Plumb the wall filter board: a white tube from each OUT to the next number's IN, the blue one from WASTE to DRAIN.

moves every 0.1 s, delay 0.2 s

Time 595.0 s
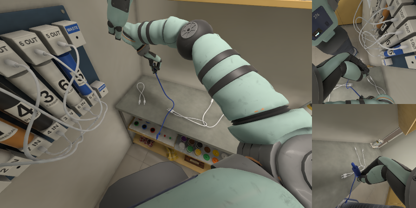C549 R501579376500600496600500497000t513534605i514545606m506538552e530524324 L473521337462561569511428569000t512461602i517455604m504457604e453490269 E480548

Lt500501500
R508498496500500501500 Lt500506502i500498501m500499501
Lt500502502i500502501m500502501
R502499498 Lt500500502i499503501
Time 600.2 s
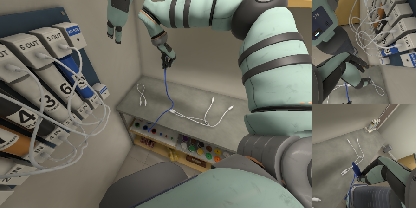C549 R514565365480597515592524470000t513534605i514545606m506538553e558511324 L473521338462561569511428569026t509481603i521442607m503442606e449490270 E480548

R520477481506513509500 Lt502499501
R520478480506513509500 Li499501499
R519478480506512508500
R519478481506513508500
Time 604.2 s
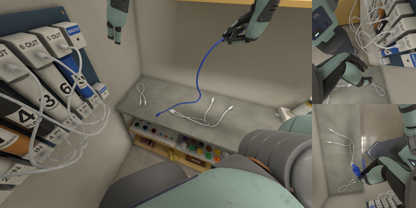C549 R552524333473557578516582445000t513534605i514545606m506538552e616514289 L473521338462561569511428569025t512480604i518442605m503441606e449490270 E480548

B468460507
B464455508
B462452508
B463452508
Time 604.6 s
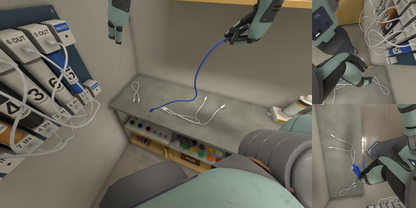C549 R553523333473556578515583446000t513534605i514545606m506538552e614515289 L474521337462561570511428569025t512480604i518442605m503441606e447490271 E480548

B465454508
B468459507
B473465505
B479474504
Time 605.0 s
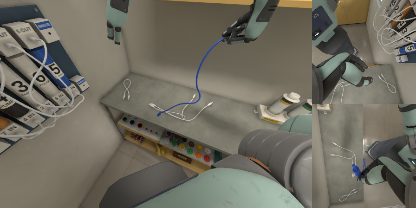C549 R552524334473556578514583446000t513534605i514545606m506538552e611514290 L472521338461561569511428569025t512480604i518442605m503441606e445491272 E480548

B487484503
B495493501
hold
hold
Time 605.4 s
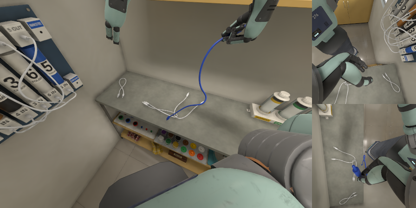C549 R551524333473556578514583446000t513534605i514545606m506538552e612514291 L471521338461560570511428569025t512480604i518442605m503441606e444490271 E480548

hold
hold
hold
hold
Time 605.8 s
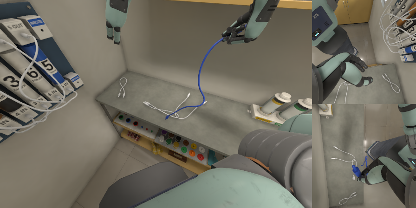C549 R552524334473557578515582445000t513534605i514545606m506538552e616514289 L473521338462561569510428569025t512480604i518442605m503441606e450490270 E480548

hold
hold
hold
hold
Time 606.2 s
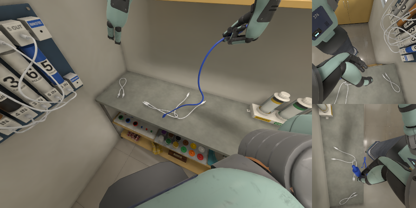C549 R552524334473556578514583446000t513534605i514545606m506538552e614514289 L473521338462561570511428569025t512480604i518442605m503441606e448490271 E480548

L510516493499504490500
L522534488499509480500
L523539486499510476500
L522539487498510475500
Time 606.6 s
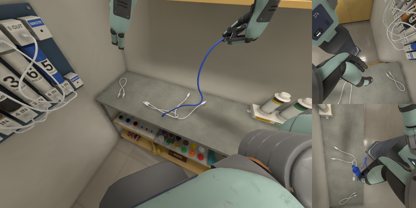C549 R552524333473556578515583446000t513534605i514545606m506538552e615514289 L478529336475566571505428569025t512480604i518442605m503441606e440494273 E480548

L522541487498510475500
L522543488498509475500
L521543489498507475500
L521544489498505477500
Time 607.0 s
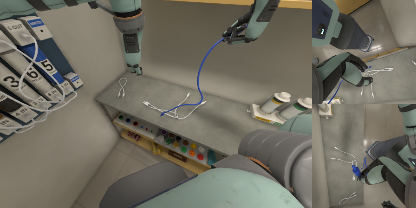C549 R552524334473556578515583446000t513534605i514545606m506538552e615514289 L488545332506570571491430570025t512480604i518442605m503441606e427506279 E480548

L519545490499502479500
L517546491500499480500
L514547493500496482500e488558503
L512547495499493485500e492557500
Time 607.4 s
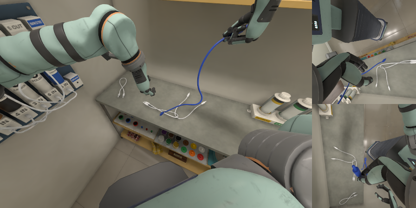C549 R552524333473556578515583445000t513534605i514545606m506538552e615514289 L497565328532565569472437572025t512480604i518442605m503441606e415529285 E480548

L510547496499490487500
L509548497499487489500
L507548499499485490500
L506549499499484490500
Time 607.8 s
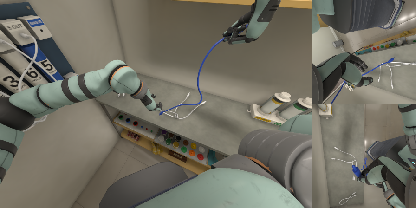C549 R552523333473556578515583445000t513534605i514545606m506538552e615514289 L503587327536557573450446567025t512480604i518442605m503441606e411553285 E480548

L506545499499484491500
L505538499499486493500
L502527499499490496500
L501515499500494497500
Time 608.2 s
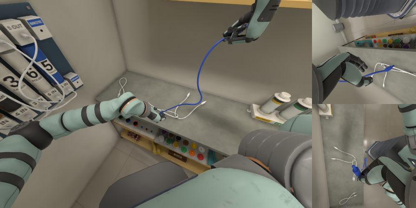C549 R552523333473556578515583446000t513534605i514545606m506538552e615514289 L506608327526555580428456554025t512480604i518442605m503441606e412573280 E480548

L500506499
hold
L499499499
hold
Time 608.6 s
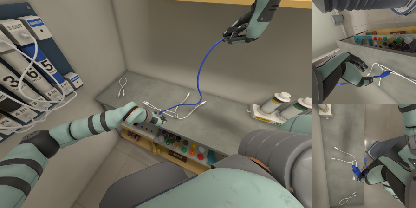C549 R552523333473556578515583446000t513534605i514545606m506538552e615514289 L507614328522554581423459548025t512480604i518442605m503441606e413582277 E480548

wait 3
L500499499
hold
hold
L504506507499501501500
L508513516498502502500
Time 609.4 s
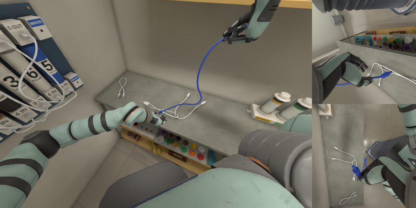C549 R552523333473556578515583446000t513534605i514545606m506538552e615514289 L507614328522554581423459548025t512480604i518442605m503441606e414582277 E480548

L508515519
L507514519
L505511516500501500500
L503508512
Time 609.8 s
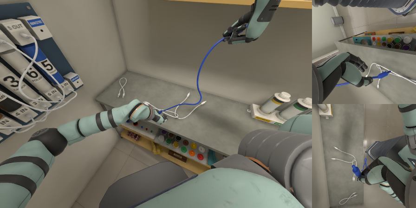C549 R552523334473556578515583446000t513534605i514545606m506538552e615514289 L509620334522556580424458550025t512480604i518442605m503441606e419583279 E480548

L502504507
L501501503
L500500501
hold
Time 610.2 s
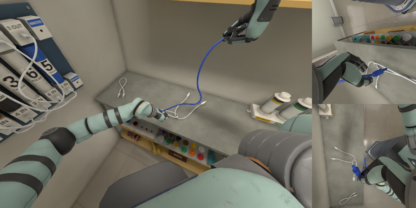C549 R552523333473556578515583446000t513534605i514545606m506538552e615514289 L511624340523556579425459551025t512480604i518442605m503441606e424583280 E480548

hold
hold
L501502503500499501500
L502505508500499503500
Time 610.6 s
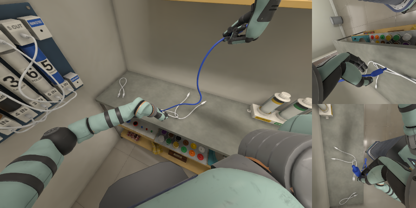C549 R552523333473556578515583446000t513534605i514545606m506538552e615514289 L512625341523556579425458551025t512480604i518442605m503441606e424584280 E480548

L503505509500499503500
L503504508500499502500
L501502504
hold
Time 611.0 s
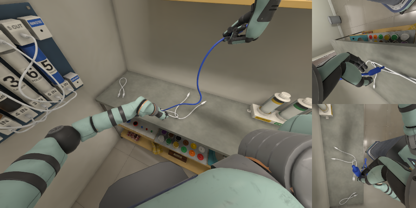C549 R552523333473556578515583446000t513534605i514545606m506538552e615514289 L512627344520557580426456550025t512480604i518442605m503441606e428583282 E480548

hold
Lt500498500i500501500m501504499
Lt500496500i500503500m501506499
L500499499500500501500m500506500
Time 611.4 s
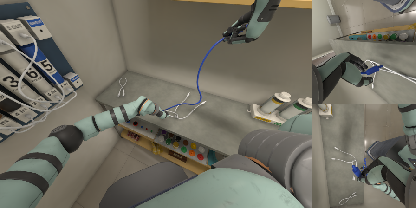C549 R552523333473556578515583446000t513534605i514545606m506538552e615514289 L513628345520557580426456550025t512480604i518442605m503441606e429583282 E480548

Lt500496500i500503500m500505500
Lt500497500i500503500m500505500
Lt500497500i500503500m500505500
L499498498t500496500i500503500m500505500
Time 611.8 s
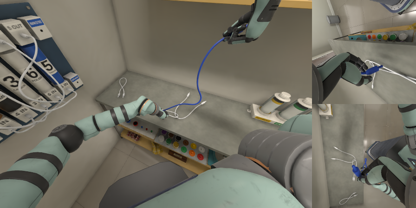C549 R552523333473556578515583446000t513534605i514545606m506538552e615514289 L513628346519558580426455550017t513476604i518445605m503448605e430583282 E480548

Lt500496500i500503500m500505500
Lt500496500i500503500m500505500
Lt500496500i500503500m500505500
Lt500496500i500504500m500503500
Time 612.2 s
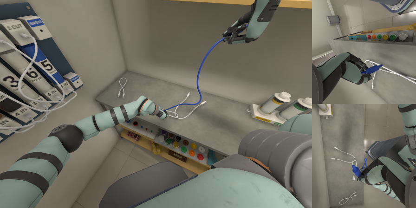C549 R552523333473556578515583446000t513534605i514545606m506538552e615514289 L513628345519558580426455550008t513472604i518448605m504454605e430583282 E480548

Lt500496500
Lt500496500i500504500
Lt500496500i500504500
Li500504500
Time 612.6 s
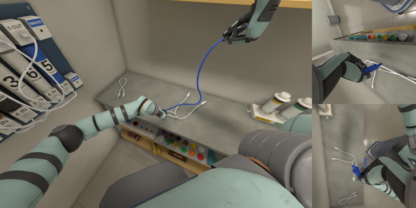C549 R552523333473556578515583446000t513534605i514545606m506538552e615514289 L513628345519558580426455550000t513467604i518452605m504458605e430583282 E480548

Li500504500
Lt500493498i500504499m500502499
Lt501490496i499505497m500503498
Lt501496498i500500498m500499499
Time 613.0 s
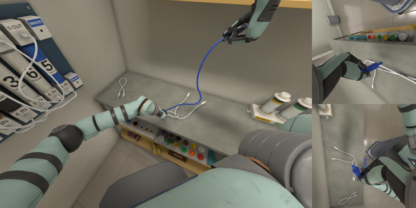C549 R552523333473556578515583446000t513534605i514545606m506538552e615514289 L513628345519558580426455550000t513465605i518455606m504458606e430583282 E480548

Lt500508500i500492500m500490500
Lt500516501i500487501m500484501
Li500488501
Lt500510500m500492500
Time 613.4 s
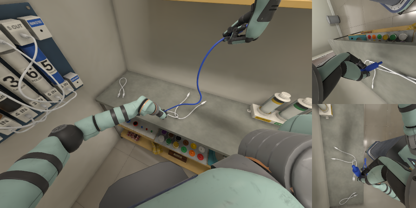C549 R552523333473556578515583446000t513534605i514545606m506538552e615514289 L513628345519558580426455550000t513464604i518454605m503456605e430583282 E480548

hold
hold
Lm500499500
hold
